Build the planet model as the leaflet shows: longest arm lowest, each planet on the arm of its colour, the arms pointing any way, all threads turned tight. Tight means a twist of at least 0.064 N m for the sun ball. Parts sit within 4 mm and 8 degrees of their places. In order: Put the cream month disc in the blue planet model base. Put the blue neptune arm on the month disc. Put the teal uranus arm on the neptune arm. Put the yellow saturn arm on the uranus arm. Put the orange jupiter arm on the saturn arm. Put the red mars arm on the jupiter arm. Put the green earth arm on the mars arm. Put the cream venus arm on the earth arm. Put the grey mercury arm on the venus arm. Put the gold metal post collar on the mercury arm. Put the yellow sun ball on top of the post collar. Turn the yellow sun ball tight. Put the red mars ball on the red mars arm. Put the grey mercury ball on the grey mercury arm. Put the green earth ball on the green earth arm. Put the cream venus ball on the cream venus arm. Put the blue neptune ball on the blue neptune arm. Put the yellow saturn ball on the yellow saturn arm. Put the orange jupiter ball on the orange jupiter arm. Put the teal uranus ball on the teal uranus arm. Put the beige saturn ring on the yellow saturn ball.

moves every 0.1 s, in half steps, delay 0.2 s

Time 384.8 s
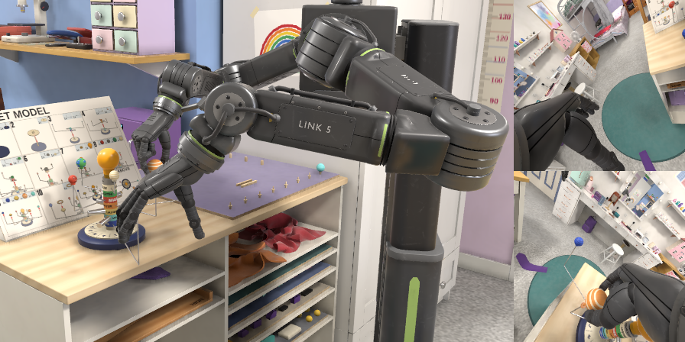C516 R446585552503600499430502428017t513519605i512558605m505537553r492536547l482535543e484553640 L467578444500600500600500503081t513510603i518411604m503410605r489410602l476412586e564543436

hold
R500500503500500503500
hold
hold
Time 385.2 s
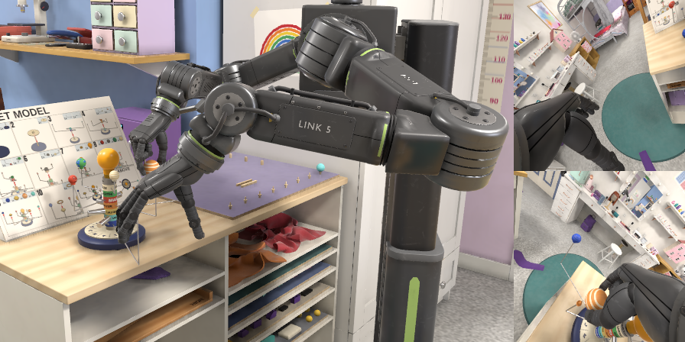C516 R444586552501600500430501428017t513519605i512558605m505537553r492536547l482535543e484552640 L467578444500600500600500503081t513510603i518411604m503410605r489410602l476412586e564543436

R504498502
hold
R507500499
R513504497499500498500
R516508494
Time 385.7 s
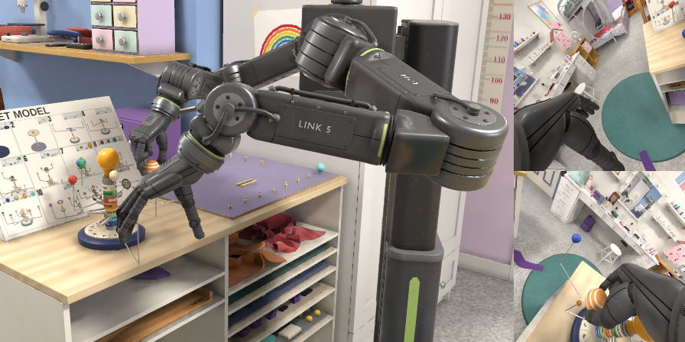C516 R444586552500600500430500428017t513519605i512558605m505537553r492536547l482535543e484553640 L467578444500600500600500503081t513510603i518411604m503410605r489410602l476412586e564543436

R518508493
R515506496
R510502497
hold
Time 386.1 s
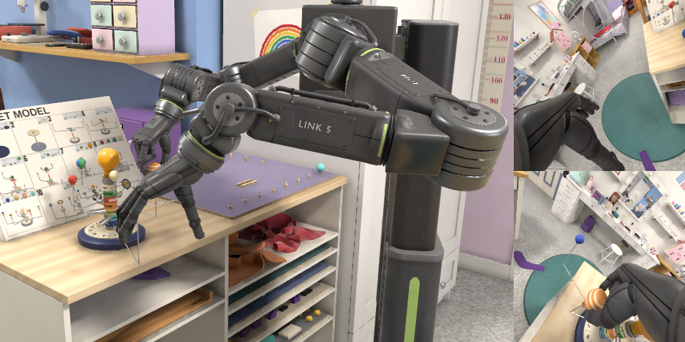C516 R446587551501600500430500428017t513519605i512558605m505537553r492536547l482535543e484554640 L467578444500600500600500503081t513510603i518411604m503410605r489410602l476412586e564543436

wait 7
R501500502
R501502502
R501506502
R501510502t499513497
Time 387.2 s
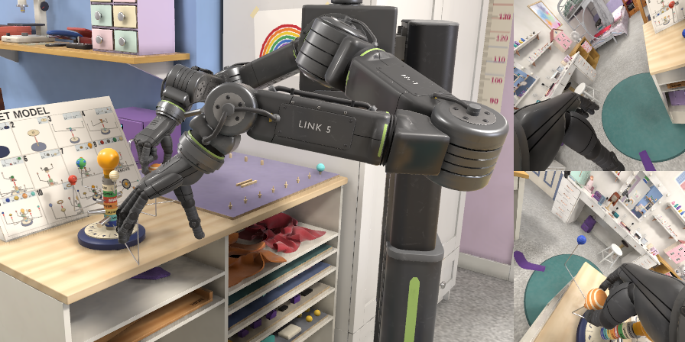C516 R447588551501600500430500428017t513519605i512558605m505537553r492536547l482535543e484554640 L467578444500600500600500503081t513510603i518411604m503410605r489410602l476412586e564543436

R501512502
R503512503
R503512503
R503510503
